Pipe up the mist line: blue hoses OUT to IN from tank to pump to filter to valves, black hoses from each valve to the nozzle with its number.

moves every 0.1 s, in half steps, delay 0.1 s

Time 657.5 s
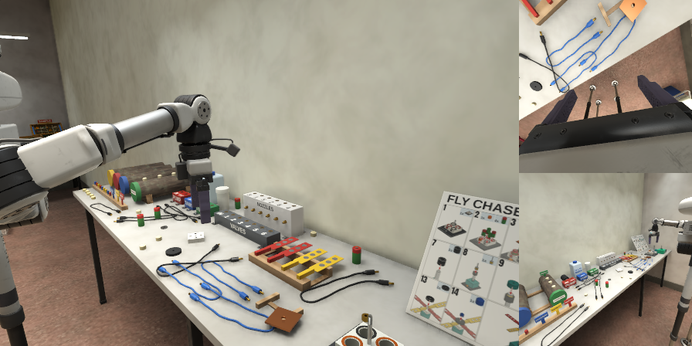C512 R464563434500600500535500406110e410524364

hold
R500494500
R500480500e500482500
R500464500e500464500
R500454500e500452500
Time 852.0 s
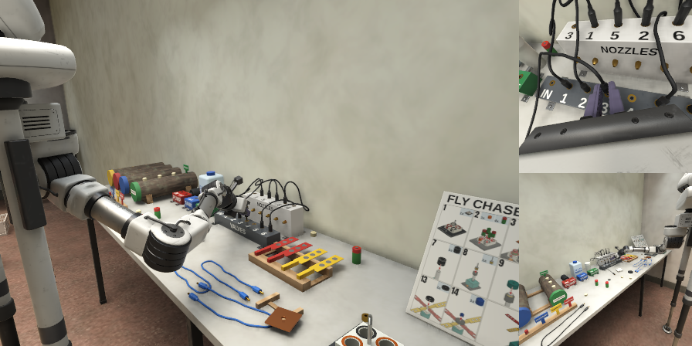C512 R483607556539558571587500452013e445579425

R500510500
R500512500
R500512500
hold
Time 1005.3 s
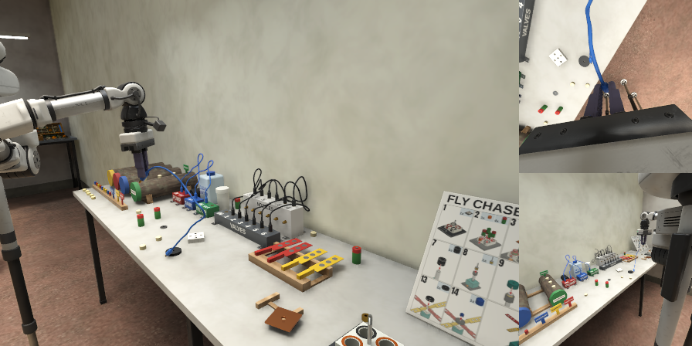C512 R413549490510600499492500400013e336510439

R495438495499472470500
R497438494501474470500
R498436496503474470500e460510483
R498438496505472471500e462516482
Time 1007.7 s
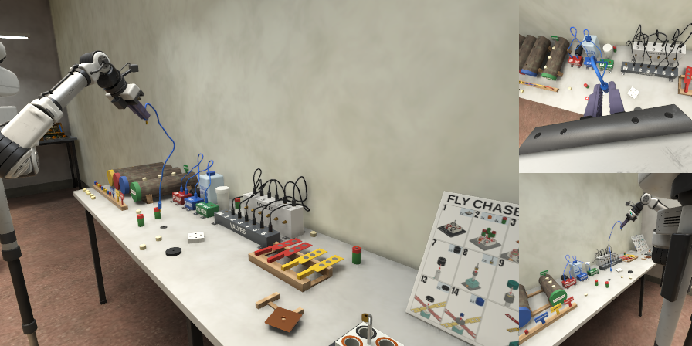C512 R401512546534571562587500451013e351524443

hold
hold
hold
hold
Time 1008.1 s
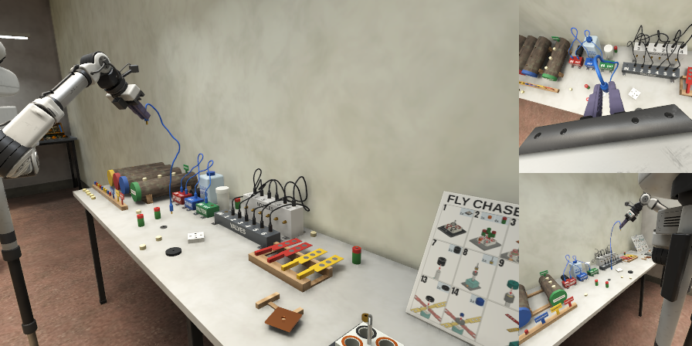C512 R401512546534571562587500451013e351524443

hold
hold
hold
hold
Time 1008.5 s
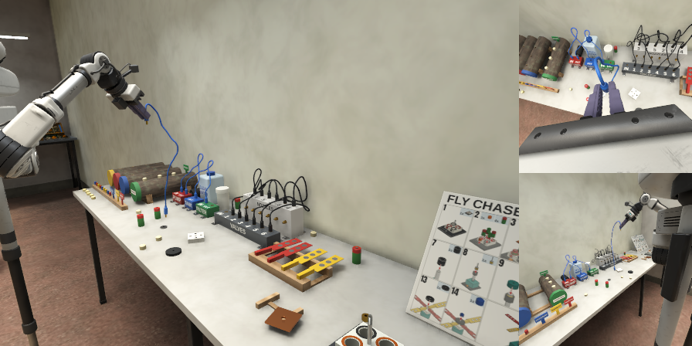C512 R401512546534571562587500451013e351524443

hold
hold
hold
hold
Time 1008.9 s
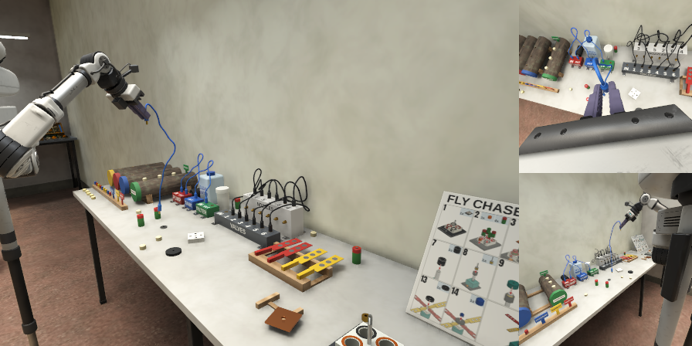C512 R401512546534571562587500451013e351524443

hold
hold
hold
hold
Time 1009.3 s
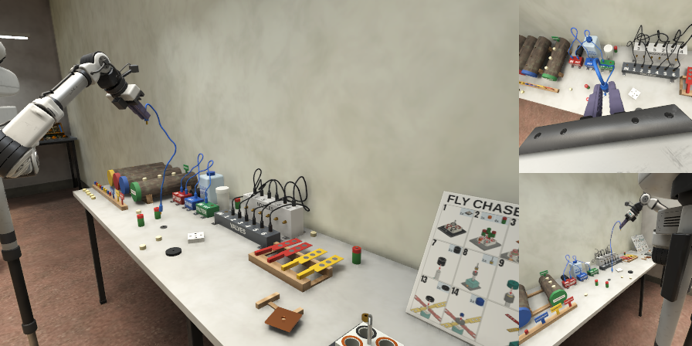C512 R401512546534571562587500451013e351524443

hold
hold
hold
hold
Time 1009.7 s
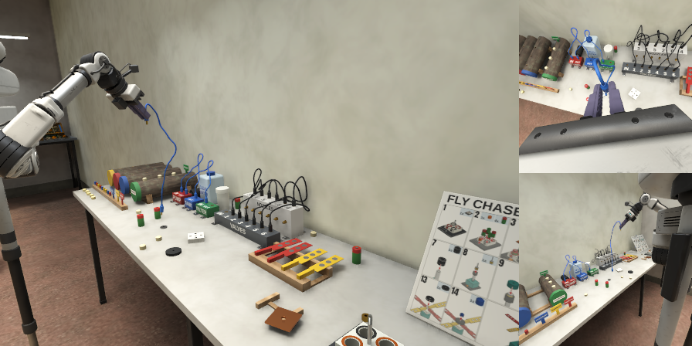C512 R401512546534571562587500451013e351524443

R500520500
R500542500
R500570500e490544487
R502590502e486556484
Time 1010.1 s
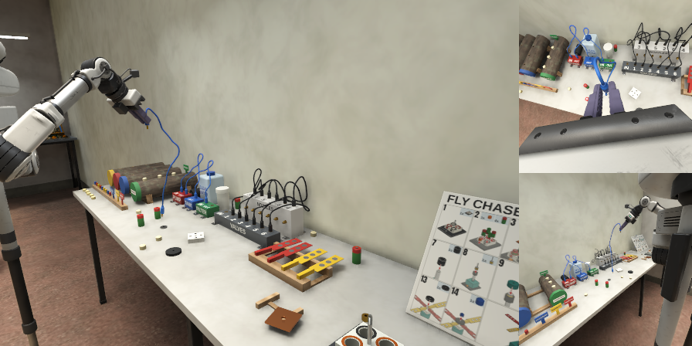C512 R401519546535571562587500451013e350529441

R509602507e488560487
R520606514e497562494
R537598524e517550506
R552588534e531540521
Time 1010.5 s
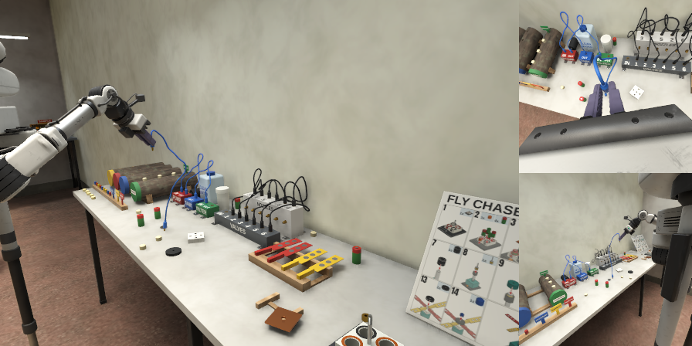C512 R405540548534570562587500451013e350541440

R565580541e542534529
R570578544e544530533
R570574546e547526539
R570576544498500498500e545528539
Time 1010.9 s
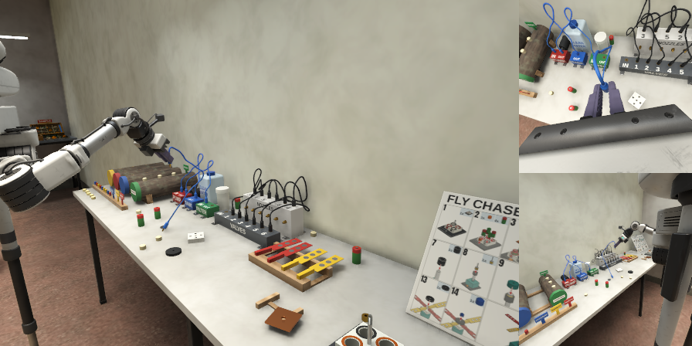C512 R419556557534571562587501451013e359548447

R570576544e543528539
R572576544
R572574544
R572574544
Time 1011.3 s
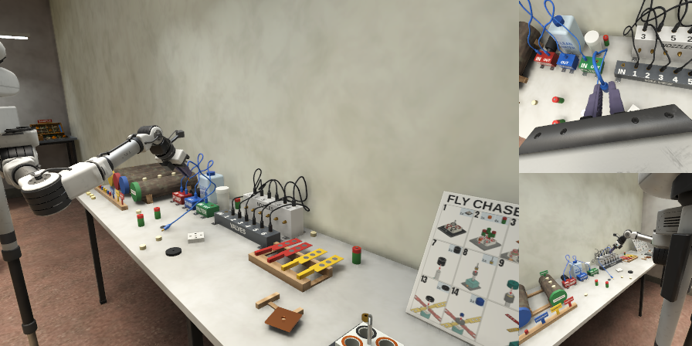C512 R433571566534571562588500452013e367554455

R570574544e538530552
R570574546e536528554
R572574546e535526556
R572574544e533530561
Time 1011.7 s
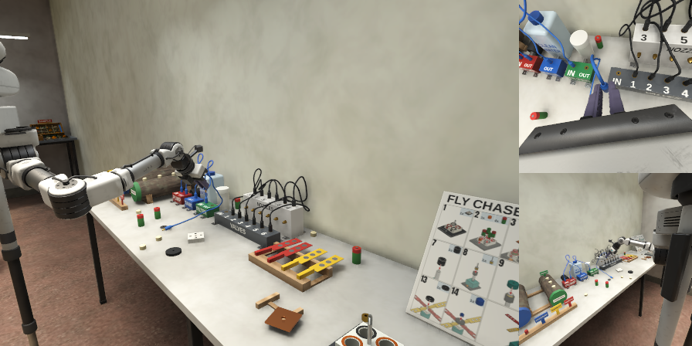C512 R446586576534571562588500452013e375560466

R567570541e529526557
R561562537e527524557
R550548530e522518550
R537536522e514512537
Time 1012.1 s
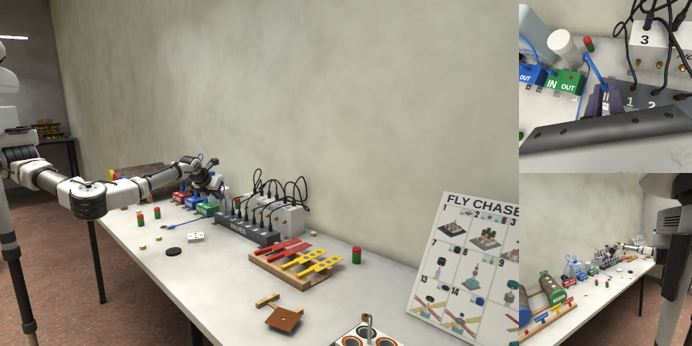C512 R458599583534571562588500452013e380565478

R521518510
R508506503
hold
hold
